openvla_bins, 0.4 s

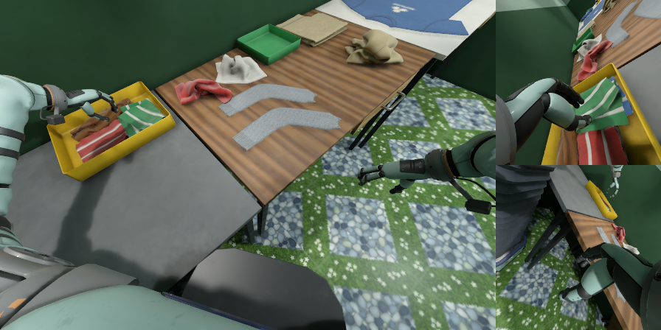R 336 54 465, 6 51 86, -92 -30 24, 61, tips 13 3 105, 18 77 106, 4 77 105. L -437 -162 571, 13 38 92, -44 85 -29, 24, tips 13 -22 104, 17 -57 105, 4 -59 106. Base. Head 14 49. Camera 1287, -5 -50 -86

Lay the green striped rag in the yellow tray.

128 128 128 128 128 128 194 128 128 128 128 128 128 128 128 128 146 138 148 144 157 160 83 128 128 129 128 128 128 128 128 128 128 128 128 128 128
